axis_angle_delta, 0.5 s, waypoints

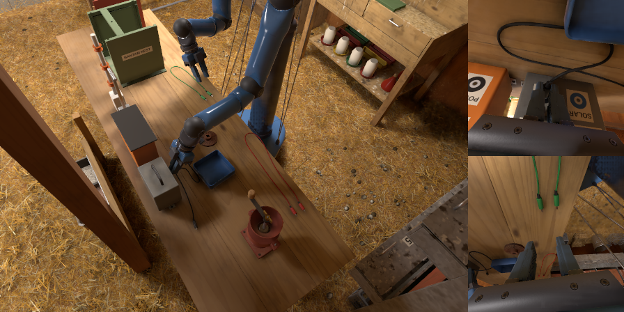R 291 6 136, -11 49 -87, -97 -24 -1, 36. L 606 337 60, 49 1 -87, -2 100 0, 12. Base. Camera 764 961 1102, -32 -45 -84, -85 53 4

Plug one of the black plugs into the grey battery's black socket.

right position: 0.3 0.0 -0.1; rotation: -0.05 1.00 0.02 0.2
left position: 0.4 0.1 0.2; rotation: 0.11 -0.99 0.05 1.4; gripper: 0.0
base: 0.0 0.0 -0.1
